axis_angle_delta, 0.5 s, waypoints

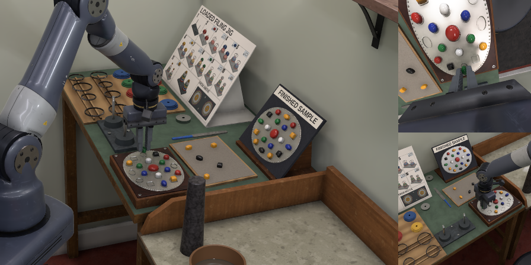R 507 -102 65, 0 0 -100, -72 69 1, 12. Camera -943 -818 972, 83 32 -47, 39 -92 7

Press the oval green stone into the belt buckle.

position: 0.0 0.0 -1.1; rotation: -0.01 0.10 1.00 0.5; gripper: 0.0
